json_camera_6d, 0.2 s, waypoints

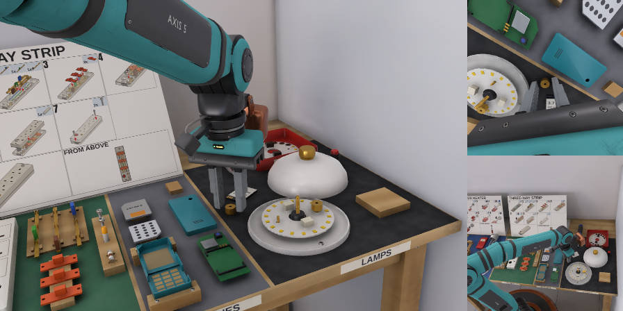R -6 75 703, 7 92 39, -92 -9 38, 28. Camera 369, -7 -92 -39
{"arm": {"position": [-0.006, 0.075, 0.703], "rotation": [-0.382, 0.390, -0.838, -0.922, -0.091, 0.377], "gripper": 0.028}}

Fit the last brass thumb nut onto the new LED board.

{"arm": {"position": [-0.006, 0.082, 0.705], "rotation": [-0.382, 0.390, -0.838, -0.922, -0.092, 0.377], "gripper": 0.028}}
